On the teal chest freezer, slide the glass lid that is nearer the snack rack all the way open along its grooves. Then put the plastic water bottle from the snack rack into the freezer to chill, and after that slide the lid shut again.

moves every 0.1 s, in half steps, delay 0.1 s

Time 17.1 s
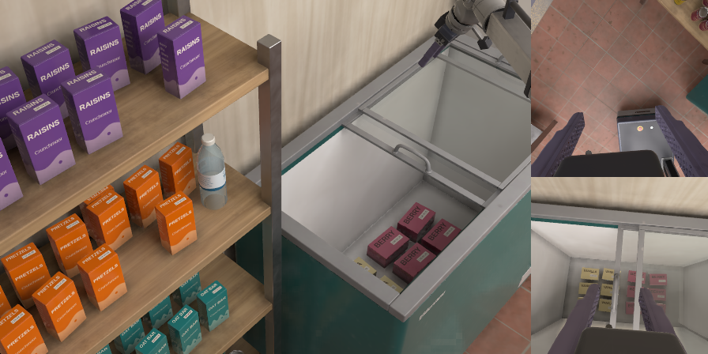C546 R596779623470591528569500572044e620722580 L471785336500600500498500600080e496722337

hold
hold
R489496482
R475496464502500500503
R455494440 L501498496
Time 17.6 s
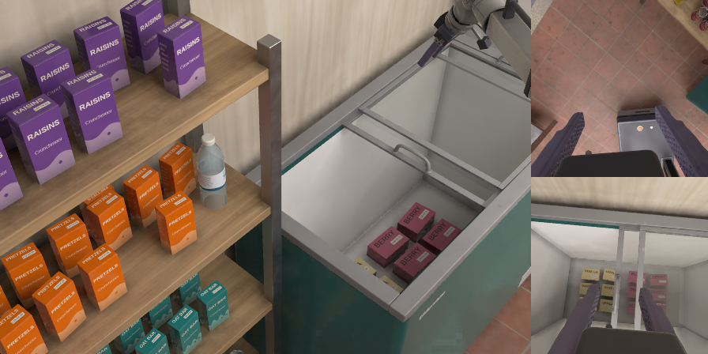C546 R595779621470591529569500572044e620722579 L471784336500600500498500600080e496722337

R441494424502500500500
R431492412504500503500
R427492409
R426494407502500502500
R427494409502500502500
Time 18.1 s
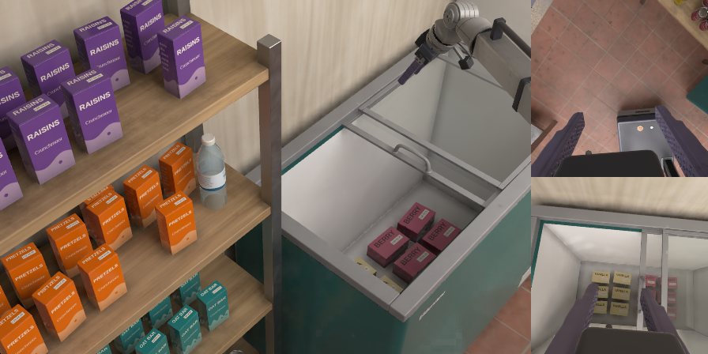C546 R579778601469590531569499572047e608722560 L471784336500600500498500600080e496722337

R427494409502498502500
R425494409502498502503
R425492409502500502500
R428492407503500505504
R430492408503500505500
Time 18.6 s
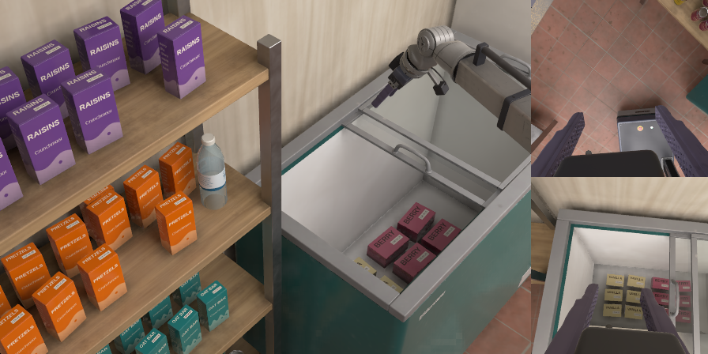C546 R560777579467589532569499572047e594722538 L471784336500600500498500600080e496722337

R430492408503500505500
R430492406503500505500
R430490406503500505503
R432490408503500505500
R432490406505498505500
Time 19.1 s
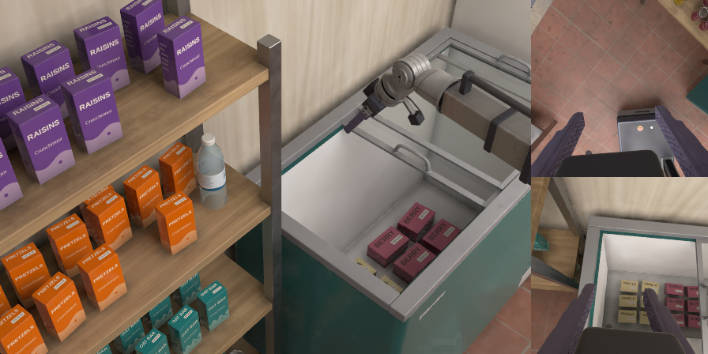C546 R542776555464586535569499572054e582722516 L471784336500600500498500600080e496722337

R432488406505498507500
R430488406505500507500
R427488409505500507500
R425488411505500507503
R423486415507500507500
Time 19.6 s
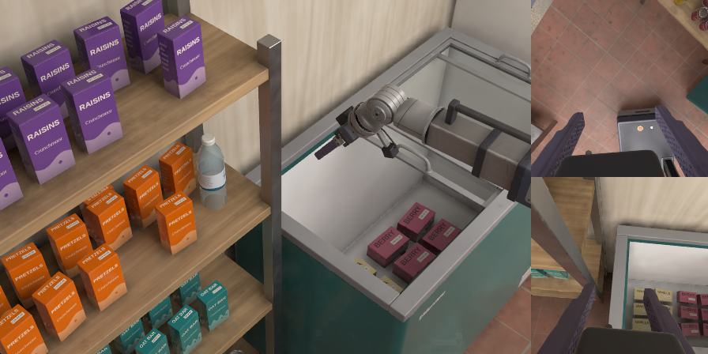C546 R524774532460583539569499572054e570722494 L471784336500600500498500600080e496722337

R420484418507500507504
R415482424507498509500
R408480431508498511500
R402476444510500512500
R395474459512500512500
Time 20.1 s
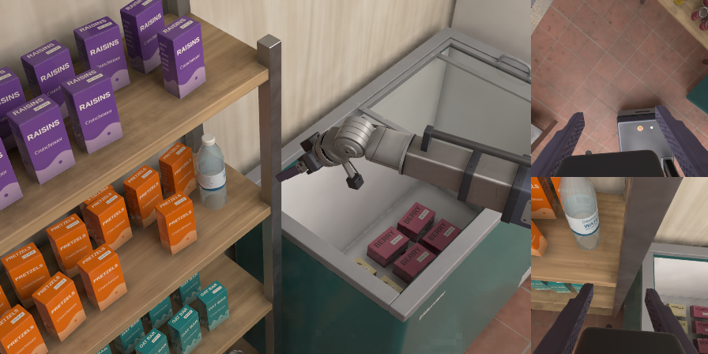C546 R505770514455577544569500572058e556722476 L471784336500600500498500600080e496722337

R395472483512498512500
R400472506512498514500
R422474520508500511500
R446480522507500509500
R475488514
